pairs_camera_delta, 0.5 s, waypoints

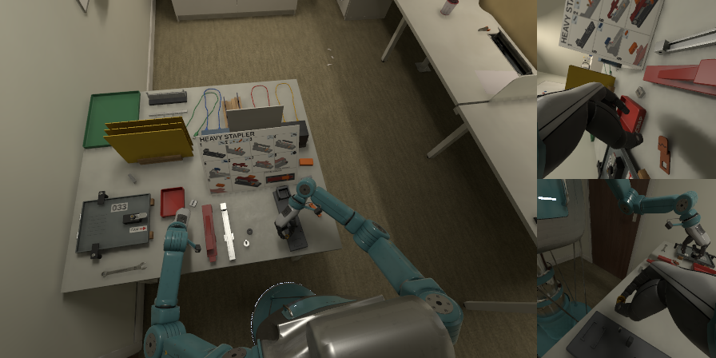R 74 227 1027, 12 80 59, -92 31 -23, 3, tips 15 34 124, 16 60 125, 7 45 63. L -358 174 1030, -46 32 83, -15 89 -42, 28, tips 15 -17 125, 16 -76 125, 6 -43 75. Base. Camera 1966, 5 -42 -91

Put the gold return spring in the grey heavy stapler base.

R: position x=+1 y=+1 z=-1 rotation rx=+0.1 ry=+0.0 rz=+0.0 grip=-3 thumb thumb_x=+1 thumb_y=+10 thumb_z=-3 index index_x=+2 index_y=-12 index_z=-4 middle middle_x=+0 middle_y=+0 middle_z=+0 | L: position x=+1 y=+1 z=-1 rotation rx=+0.2 ry=+0.1 rz=+0.1 grip=-1 thumb thumb_x=+0 thumb_y=+0 thumb_z=+0 index index_x=+0 index_y=+0 index_z=+0 middle middle_x=+0 middle_y=+0 middle_z=+0 | base forward=+70 left=-12 turn_left=-4.4
